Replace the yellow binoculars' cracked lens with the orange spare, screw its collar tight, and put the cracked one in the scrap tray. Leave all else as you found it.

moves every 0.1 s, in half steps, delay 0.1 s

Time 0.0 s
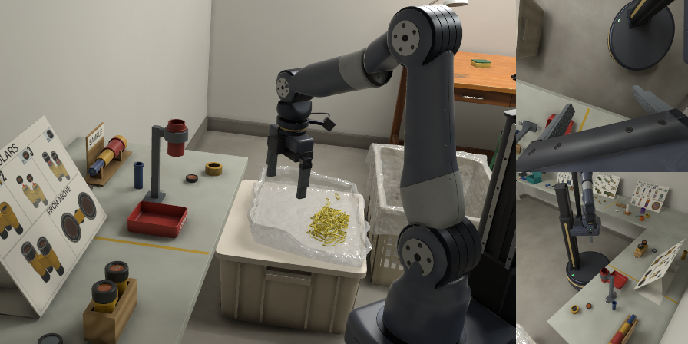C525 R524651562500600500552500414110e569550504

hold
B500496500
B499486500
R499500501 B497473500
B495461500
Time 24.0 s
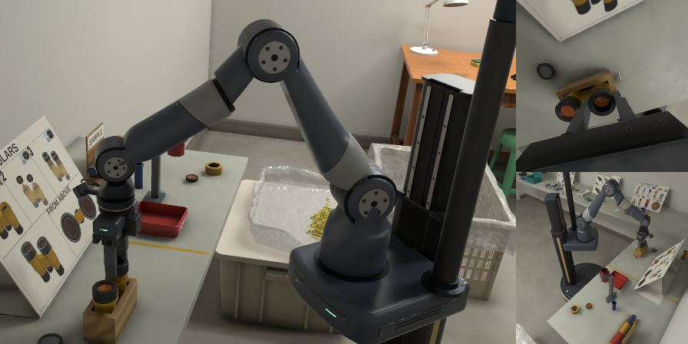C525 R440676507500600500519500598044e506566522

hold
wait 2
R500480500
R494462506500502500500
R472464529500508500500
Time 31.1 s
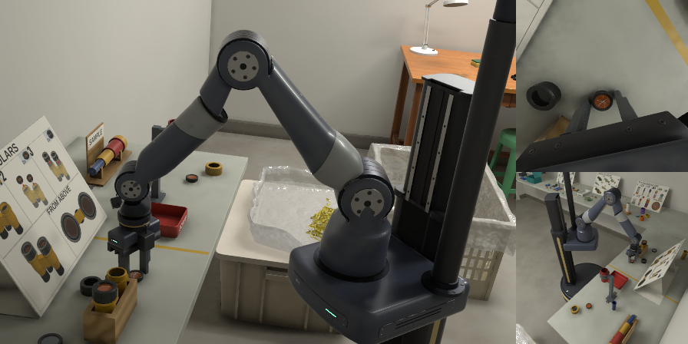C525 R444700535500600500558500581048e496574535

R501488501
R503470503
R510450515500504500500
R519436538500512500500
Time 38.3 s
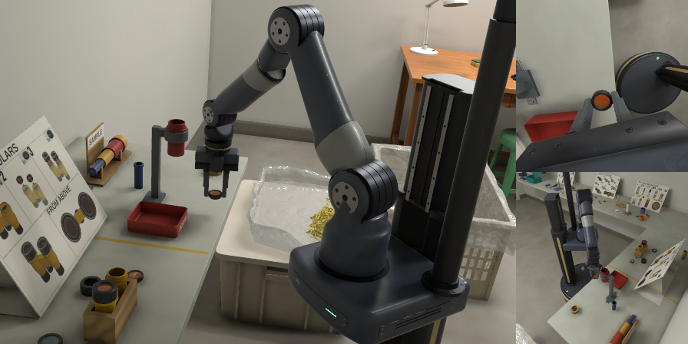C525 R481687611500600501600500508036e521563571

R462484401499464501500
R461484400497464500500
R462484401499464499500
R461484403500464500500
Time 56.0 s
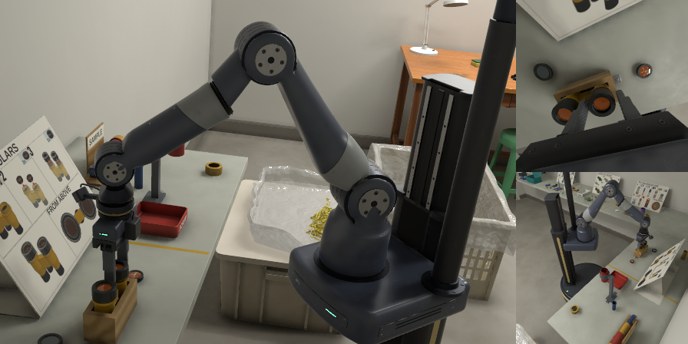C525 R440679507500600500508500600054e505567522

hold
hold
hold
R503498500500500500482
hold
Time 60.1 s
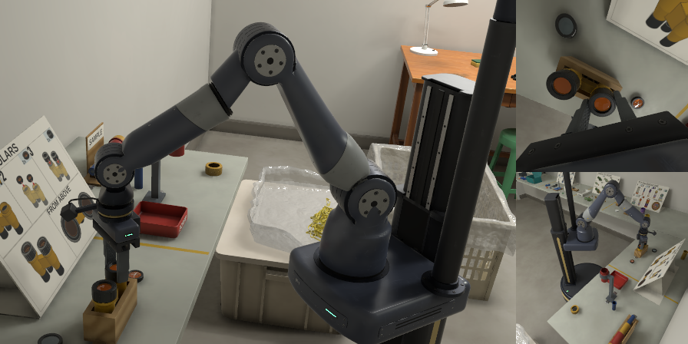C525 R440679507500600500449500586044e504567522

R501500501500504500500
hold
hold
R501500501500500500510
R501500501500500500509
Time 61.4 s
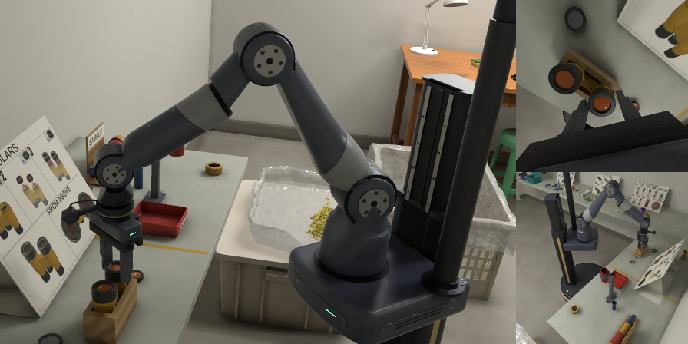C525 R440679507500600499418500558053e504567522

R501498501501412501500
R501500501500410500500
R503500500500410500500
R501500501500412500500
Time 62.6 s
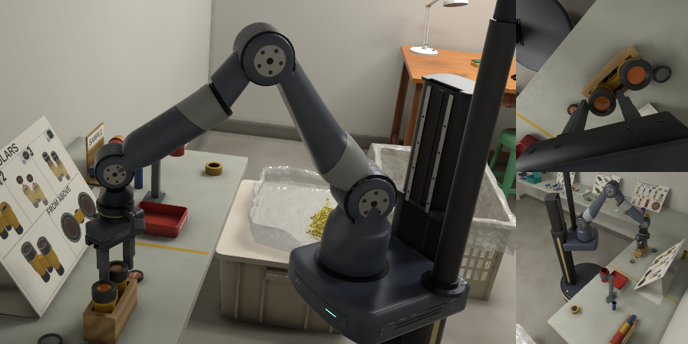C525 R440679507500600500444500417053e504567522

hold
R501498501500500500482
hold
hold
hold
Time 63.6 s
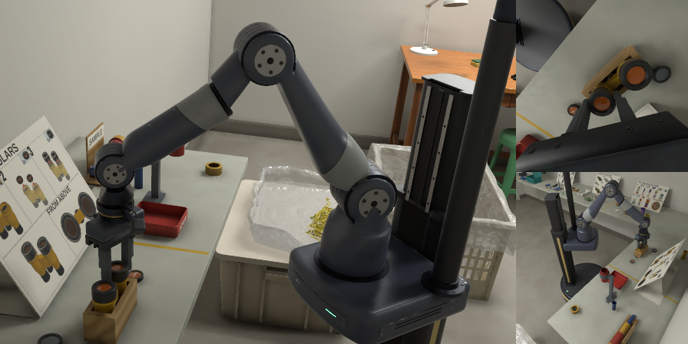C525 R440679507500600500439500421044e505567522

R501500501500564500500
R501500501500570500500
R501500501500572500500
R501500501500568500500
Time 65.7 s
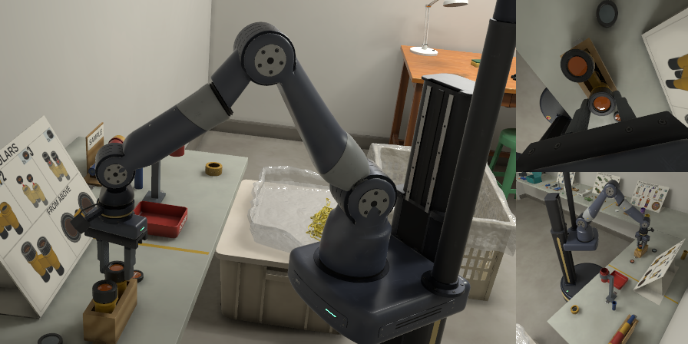C525 R440679507500600500406500534044e505567522

hold
hold
hold
R501496501
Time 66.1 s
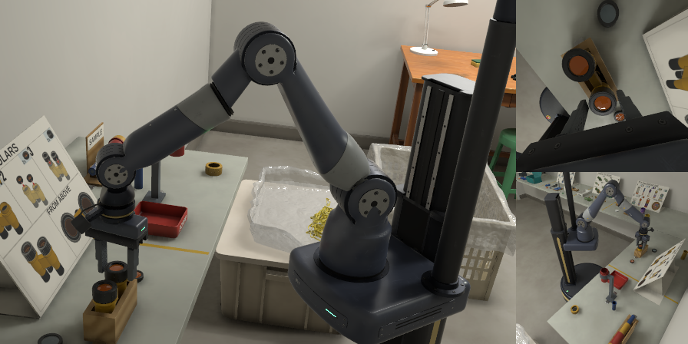C525 R441679507500600500406500533055e505567522

R501482501
R501466507
R503456525500506500500
R509462548500512500500
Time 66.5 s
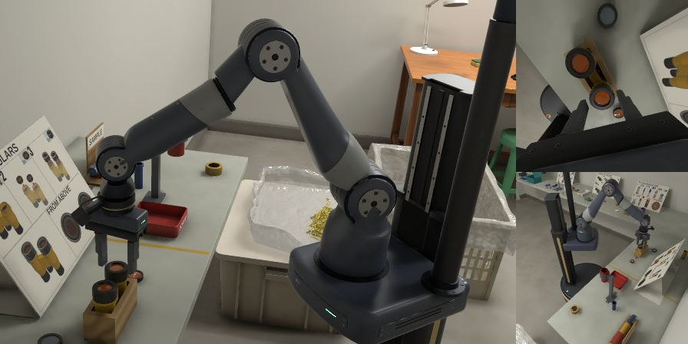C525 R441673509500600500406500534055e508564523

R512496573500516500500
R514532586500518500500
R512552588500520500500
R512560579500520500500
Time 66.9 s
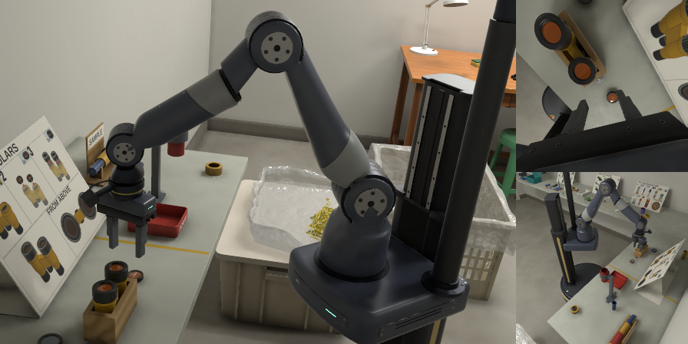C525 R443678526500600500412500547055e507564531

R509568556500514500500
R506570537500508500500
R503554517
R503534506
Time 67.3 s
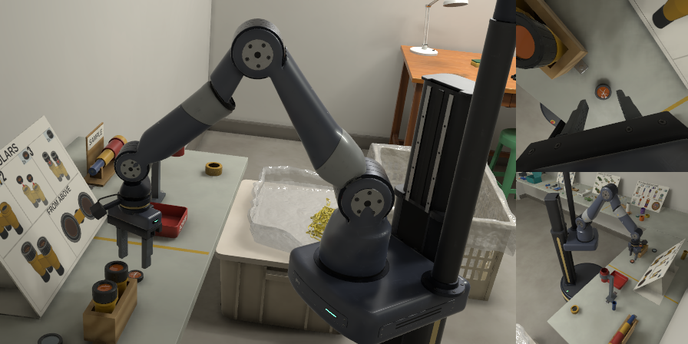C525 R444692535500600499415501553055e500569535

R501516501
R501504501
hold
hold
hold
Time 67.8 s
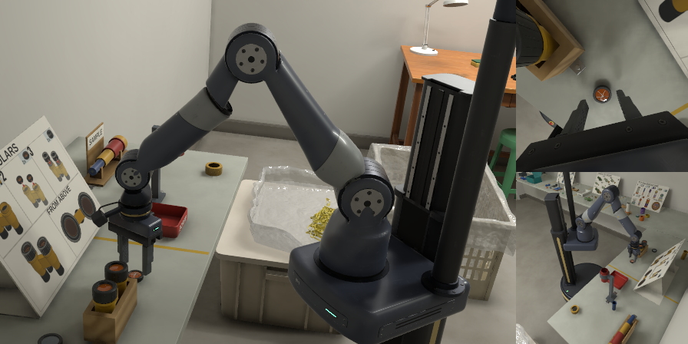C525 R445694535500600499415500553055e499570535

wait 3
R501500499
hold
hold
R500500500
R500514500
R500526500501502499500
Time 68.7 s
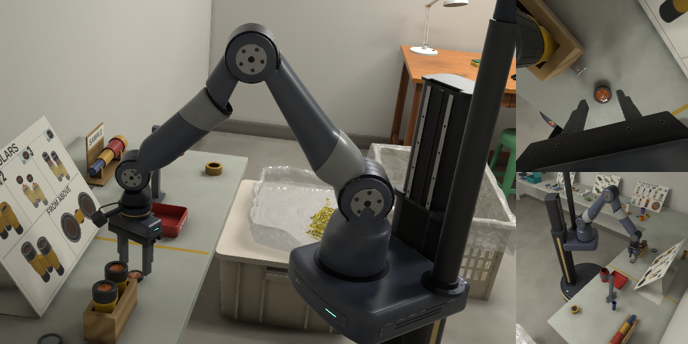C525 R444694535500600499415500553055e498571535

R501530499
R501524499
hold
R501502501
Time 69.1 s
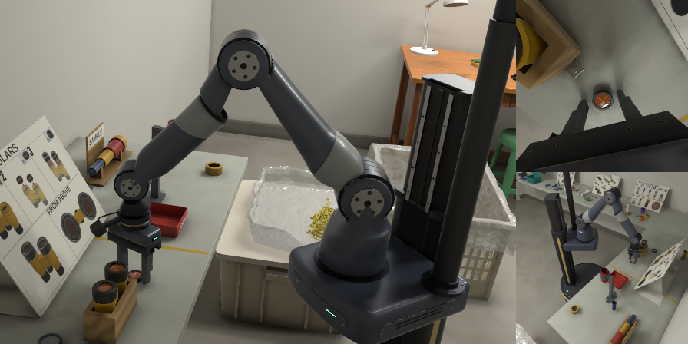C525 R444700535501600500416501554055e495574535

hold
hold
hold
R500498500500500500478
hold
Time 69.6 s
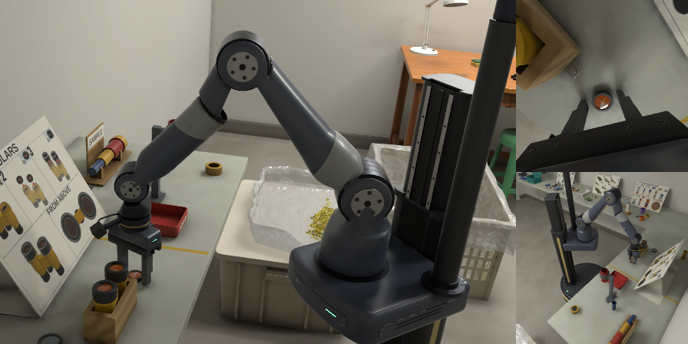C525 R444700535501600500416501554053e495574535

hold
R503500500
hold
hold
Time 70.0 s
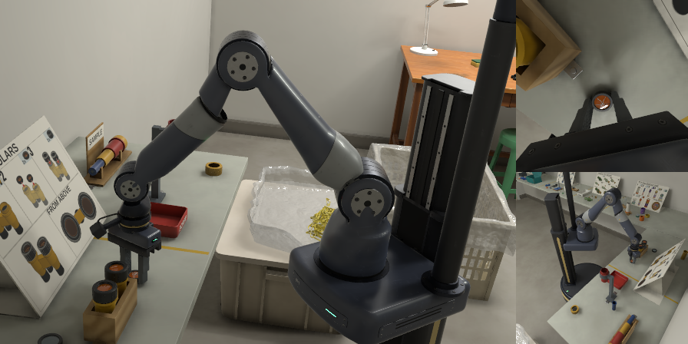C525 R444700535501600500416501554036e495574535

R501492504500500500495
R503476511499502501500
R503464534499508501500
R504462568500516500500
R505470595500520500500
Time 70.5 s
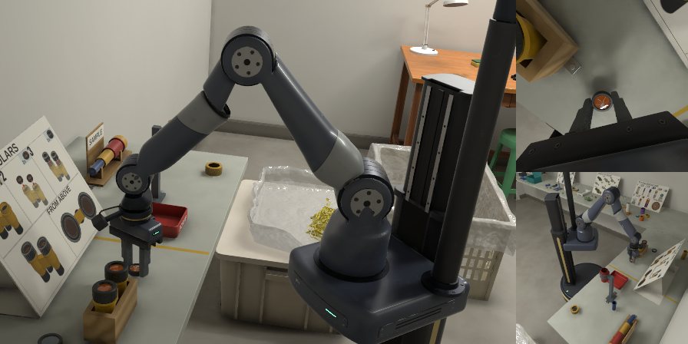C525 R445695540500600499418500557036e499570539

R507476607500522500500
R507480613503524500500
R507480613503526500500
R505482612501524501500
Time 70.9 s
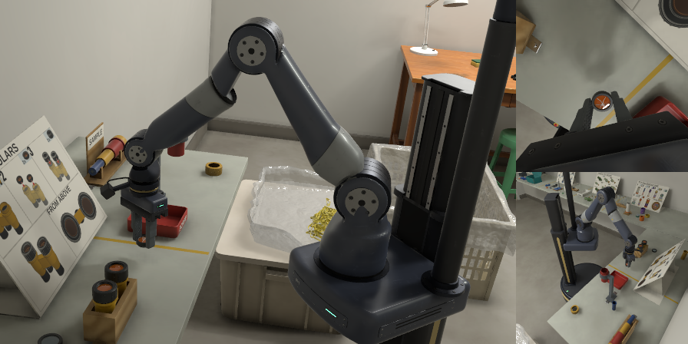C525 R446690563500600500429500570036e502569551

R507482613500524500500
R507484610501522499500
R507488602501520499500
R505498581501516501500
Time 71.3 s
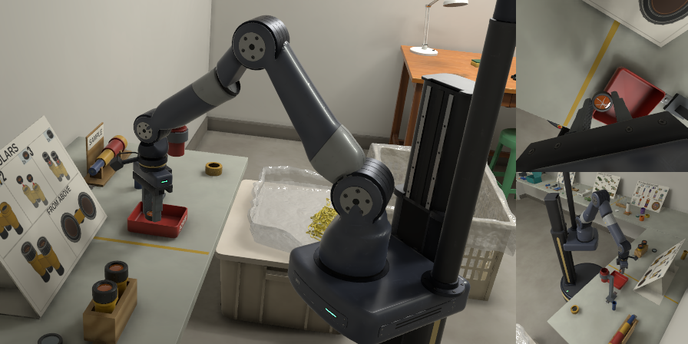C525 R447687587500600500442501582036e504572562

R505510549501510501500
R503514523
R501508507
hold
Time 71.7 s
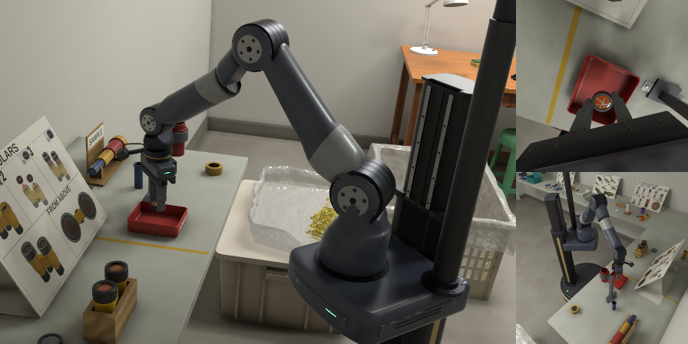C525 R447689597500600500447500585036e503574566

hold
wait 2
R500512500
R500526500
R501538499
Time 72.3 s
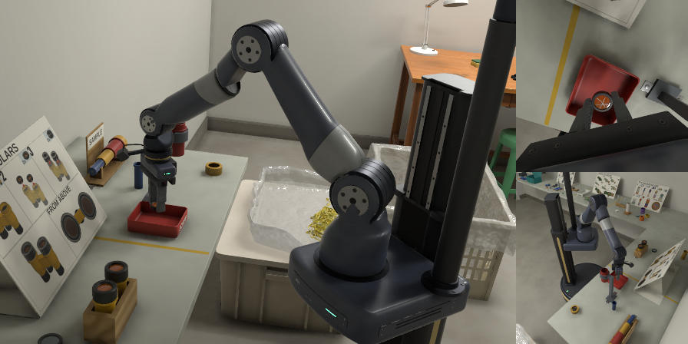C525 R447690597500600500447500585036e502575567

R501540499
R501534499
R500520500
R501510499
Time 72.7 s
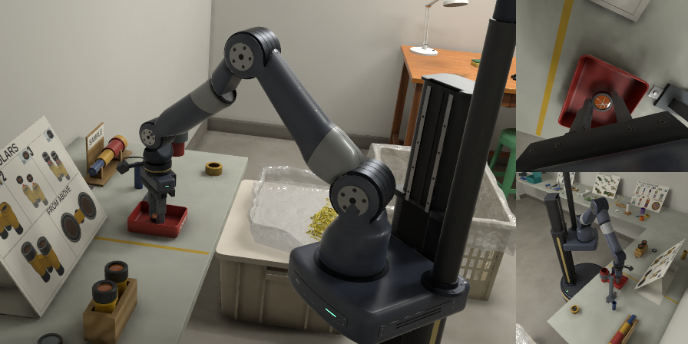C525 R447698597500600500447500585036e499579568

hold
hold
hold
R501498501500500500514
hold
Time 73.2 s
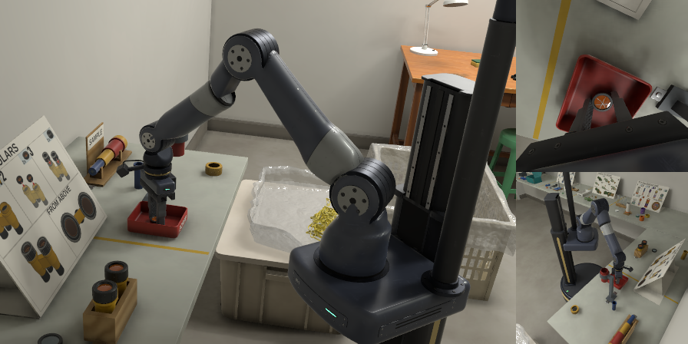C525 R447699597500600500447500585036e499579568

hold
hold
R501492499
R501478499
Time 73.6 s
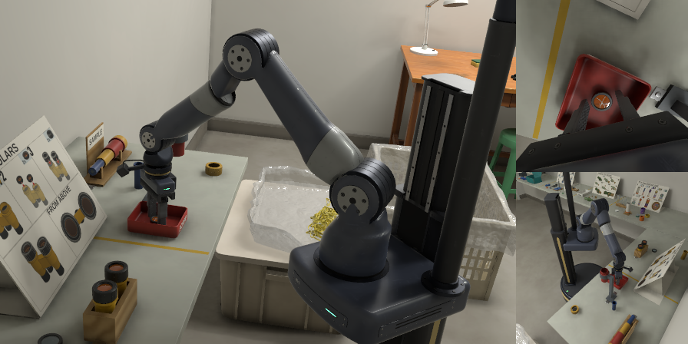C525 R447699597500600500447500585050e499579568

R501458499
R503440497
R510426493
R524418487
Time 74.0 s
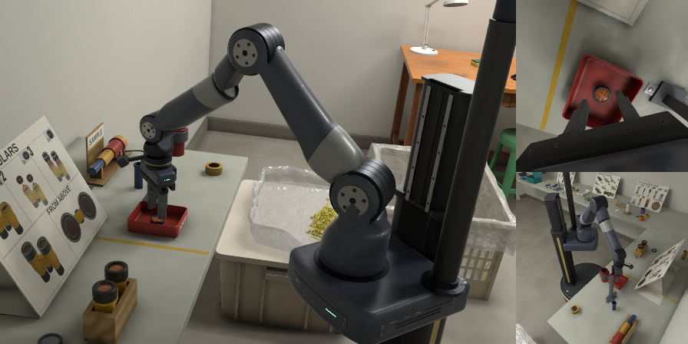C525 R448689596500600500447500585050e505572565

R534422483
R539432480
R535452481
R525468486
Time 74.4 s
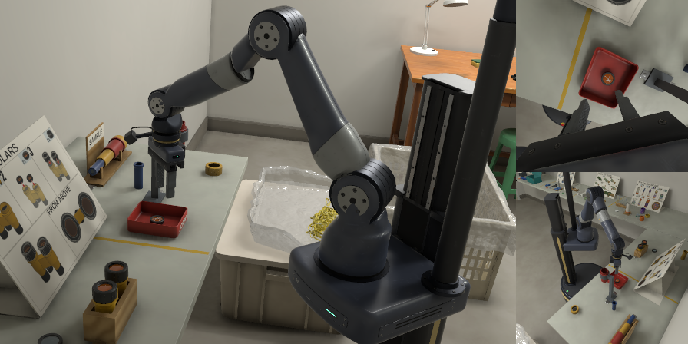C525 R455673593500600500447500585050e515562560

R514484491
R507494496
hold
hold
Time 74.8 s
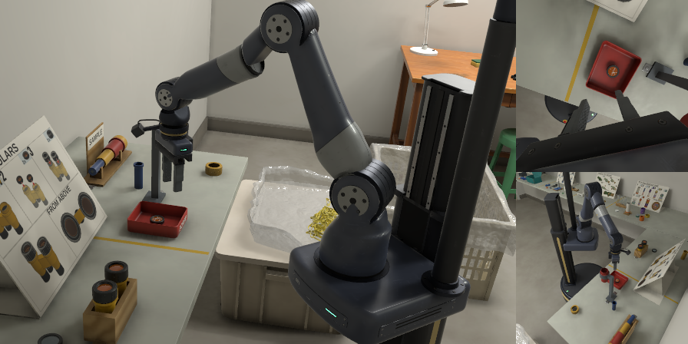C525 R457670591500600500447500585050e517561559

hold
hold
hold
hold
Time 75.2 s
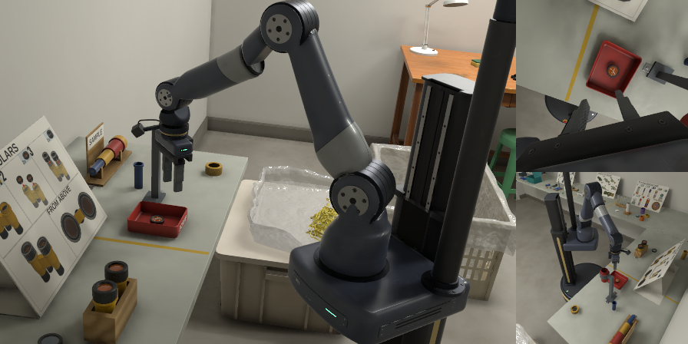C525 R457670591500600500447500585050e517561559

hold
hold
hold
hold
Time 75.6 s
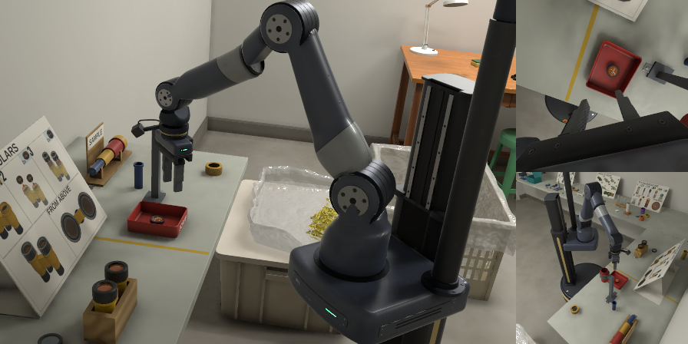C525 R457670591500600500447500585050e517561559

done
